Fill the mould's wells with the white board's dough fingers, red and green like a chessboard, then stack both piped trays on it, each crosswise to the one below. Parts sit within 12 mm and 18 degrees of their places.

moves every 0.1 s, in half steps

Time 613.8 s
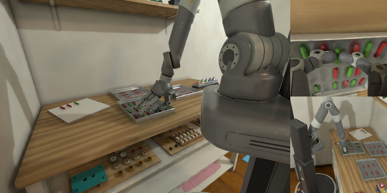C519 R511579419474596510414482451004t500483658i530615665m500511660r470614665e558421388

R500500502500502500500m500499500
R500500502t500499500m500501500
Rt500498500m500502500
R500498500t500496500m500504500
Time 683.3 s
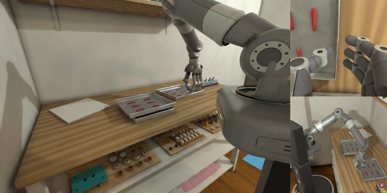C519 R580568482500600499551499414023t500476676i530522678m500522678r470522678e532456407

R502512502
hold
hold
hold
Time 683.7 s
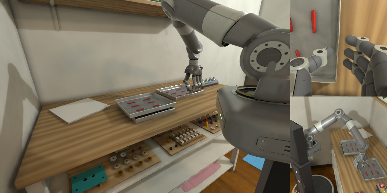C519 R580569482500600500551500414023t500476676i530522678m500522678r470522678e532457407

R498516500t500502500i500498500m500498500r500498500
R496532499t500505500i500495500m500496500r500495500
R496536499500502500500m500496500
R498532500t500505500i500495500m500496500r500495500
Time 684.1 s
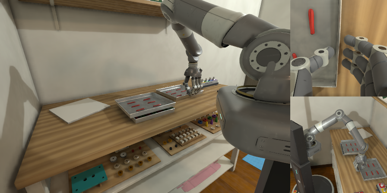C519 R579575482500600500550500413017t500479676i530519678m500519678r470519678e531460409

R500524500t500505500i500495500m500496500r500495500
R500516500t500504500i500495500m500496500r500495500
Rt500505500i500495500m500496500r500495500
R500504498t500504500i500495500m500496500r500495500
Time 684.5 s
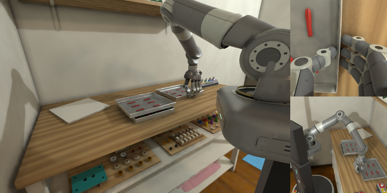C519 R579578482500600500550500413008t500484676i530513678m500515678r470513678e531461410

Rt500504500i500495500m500496500r500495500
R500504498500500500500t500504500i500495500m500495500r500495500
Rt500499500m500495500r500499500
Rt500501500i500499499m500499500r500498499
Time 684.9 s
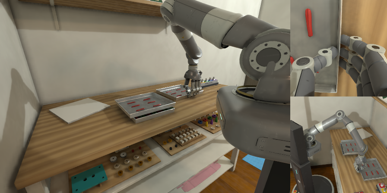C519 R579578482500600501550501413001t500486676i530509679m500510678r470510679e531461410

Rt500512495i500494497m500496498r500493497
R498504498500500500500t500523489i500488494m500490495r500487494
R501502496507500503500t500530483i500483492m500485493r500483492
R501498496517500509500r500483492
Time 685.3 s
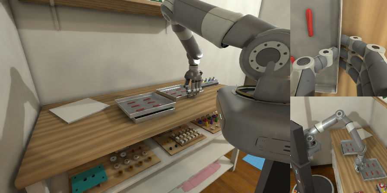C519 R579578482498600505550505414000t500488675i530508678m500508677r470508678e531460409

R501492494522500514500
R503486496524500515500
R503480496522500512500
R503476496519500510500
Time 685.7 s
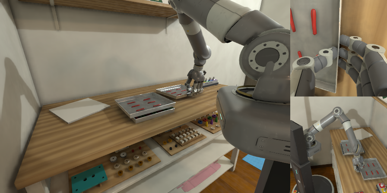C519 R579575482488597521549524416000t500488675i530508678m500508677r470508678e537450406

R503468496515500509500
R500462498511500506500
R500460498507500503500
R498462500
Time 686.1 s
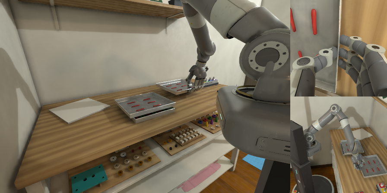C519 R580567481485595528548532418000t500488675i530508678m500508677r470508678e541443401

R500466500
R500470500
R500476500
R500480500
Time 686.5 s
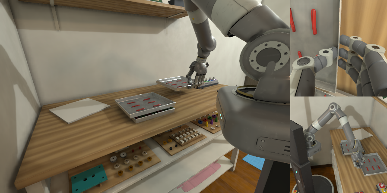C519 R580561481485595527548531418000t500488675i530508678m500508677r470508678e541440398

R500486500
R500490500
hold
hold
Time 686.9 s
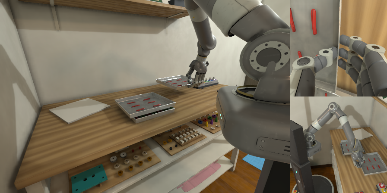C519 R580560481485595527548531418000t500488675i530508678m500508677r470508678e541439397

hold
R500498500498498500500
R498498498496496499500
R494498491496490499500
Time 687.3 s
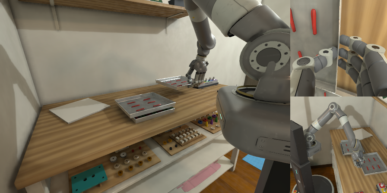C519 R579560481485596525549529418000t500488675i530508678m500508677r470508678e541439397

R487500481496482497500
R479498474498470498500
R471498468500464500500
R470498466500460500500
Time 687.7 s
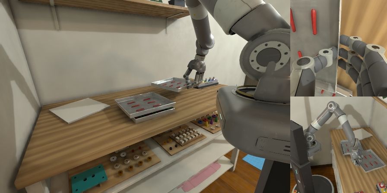C519 R574560475481596519568527432000t500488675i530508678m500508677r470508678e543436395

R466498465500458500500
R459500468500456502500
R459498472500456502500
R456500473500458502500
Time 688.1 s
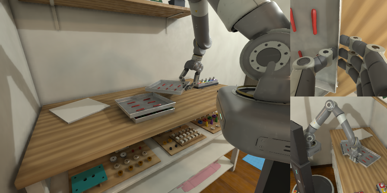C519 R566560468476596512587526458000t500488675i530508678m500508677r470508678e546432391

R450498474500458502500
R446498475500458502500
R443498477500458502500
R441500479500458500500
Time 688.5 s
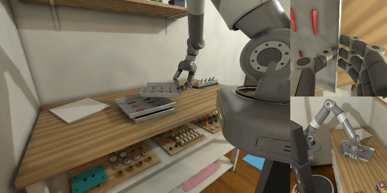C519 R555559463474596504595527484000t500488675i530508678m500508677r470508678e546430388

R437500480500458500500
R431498479500458502500
R429498478499458504500
R427500478500458502500
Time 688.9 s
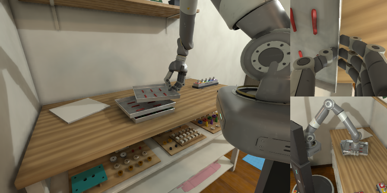C519 R538560457474596495595526519000t500488675i530508678m500508677r470508678e543430386

R425500478500458502500
R429500478500464502500
R440502483500470502500
R458508488500480502500
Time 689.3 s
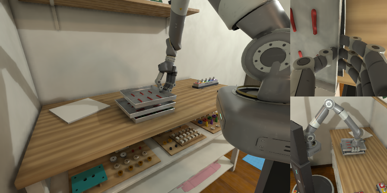C519 R525560453476597489587526541000t500488675i530508678m500508677r470508678e540431384

R473512491500488502500
R489514496500494498500
R496516499503498494500
R498516500508500487500
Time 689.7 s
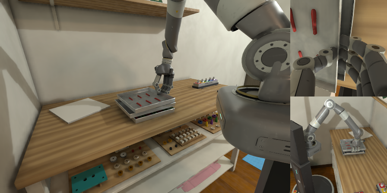C519 R521564452481598489586522546000t500488675i530508678m500508677r470508678e537433384

R496512497512500480500
R497508495510500479500
R496506497509502483500
R500504500
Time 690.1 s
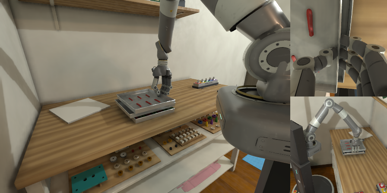C519 R521566452493600496588508547000t500488675i530508678m500508677r470508678e530434379

hold
hold
hold
R500500500500498498500t500522489i500488495m500490496r500488495
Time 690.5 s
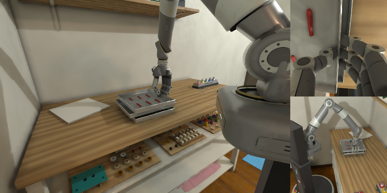C519 R521566452494600497588507547000t500488675i530508678m500508677r470508678e529434378

Rt500508497i500496499m500496499r500496499
R500498500500500498500t500499500i500501500m500501500r500501500
Rt500498500i500502500m500502500r500502500
R498496500t500497499i500503499m500503499r500503499
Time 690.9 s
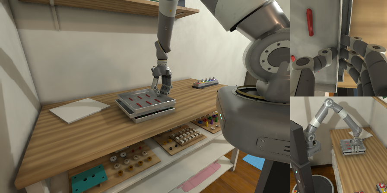C519 R521565452495600497588505548001t500486675i530510678m500510678r470510678e529434378

R500492500t500496499i500504499m500504499r500504499
R500488500t500491500i500510500m500509500r500510500
R500484500t500493501m500508501
R500474500m500506501
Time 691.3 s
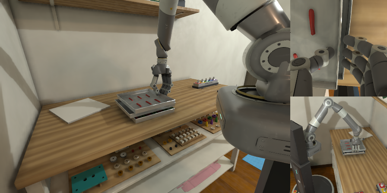C519 R521563452495600497588506548015t500479675i530518678m500518677r470518678e530433377

R502462500
R500450498
R501440496
R506436489
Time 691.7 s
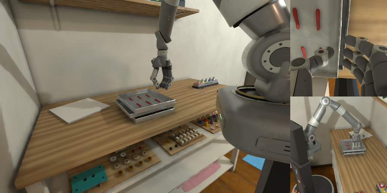C519 R521551451495600498588505548019t500478676i530520678m500520678r470521678e533428372

R511434476500500498500
R520436461501500494500
R526444448501500492500
R526454446503500493500
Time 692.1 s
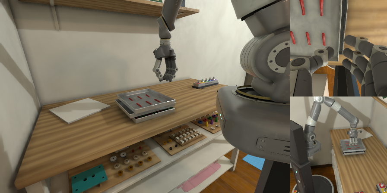C519 R526537442498600500588502547019t500478676i530521678m500520678r470521678e543420361

R523464453
R516478470501500496500
R507488485
R501496494
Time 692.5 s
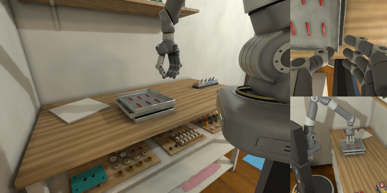C519 R529533437500600501588499547019t500478676i530521678m500520678r470521678e553415354

hold
hold
hold
R500496500t500491500i500508500m500509500r500508500
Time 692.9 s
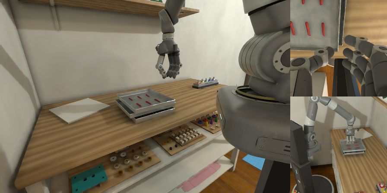C519 R529533436501600501588499547019t500478676i530521678m500520678r470521678e552415354

R500492498t500483500i500517500m500517500r500517500
Rt500476500i500524500m500524500r500523500
Rt500473500i500526500m500527500r500526500
Rt500471500i500527500m500527500r500527500
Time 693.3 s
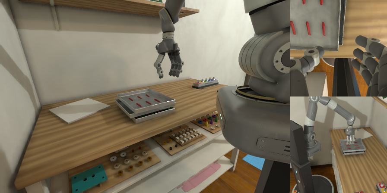C519 R529532436501600501588499547064t500456676i530544678m500544678r470543678e553415353

Rt500471500i500527500m500527500r500527500
hold
Rr500510499
hold
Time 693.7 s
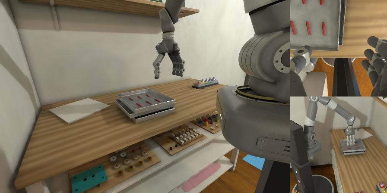C519 R529532436501600501588499547118t500429676i530570678m500570678r470570678e553415353

hold
hold
hold
hold
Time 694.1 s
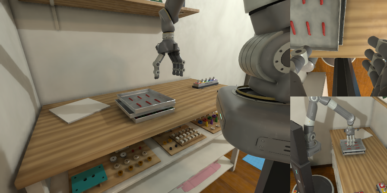C519 R529532436501600500588499547119t500428676i530570678m500570678r470571678e553415353

hold
hold
hold
hold
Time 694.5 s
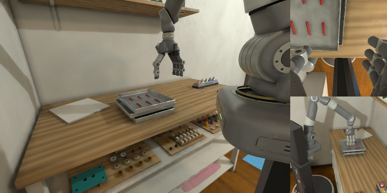C519 R529532436501600500588499547120t500427676i530570678m500570678r470571678e553415353

done
